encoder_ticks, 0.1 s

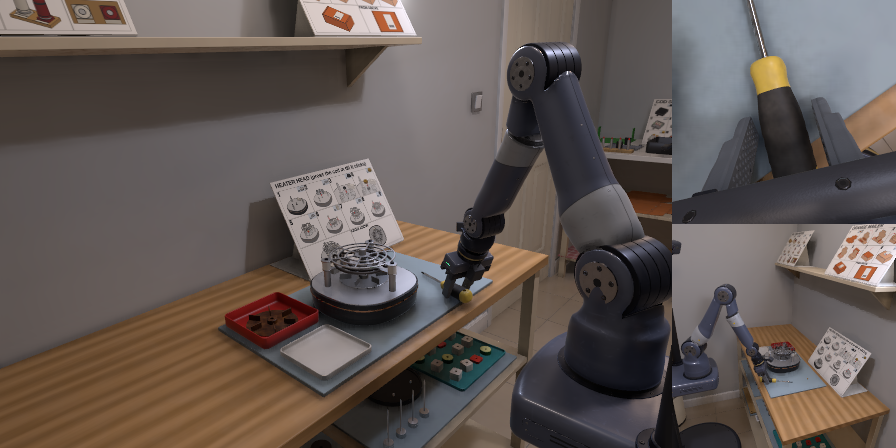R joints 22 37 114 -1 5 1, 450 -161 27, 37 -16 -92, -38 -92 0, 46. Torso joints 539. Base. Camera -108 803 571, 67 -67 -31, -72 -69 -5
2302,2474,3346,2032,2101,2064,46,539,0,0,2048

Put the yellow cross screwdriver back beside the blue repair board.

2304,2479,3296,2047,2226,2048,46,539,0,0,2048
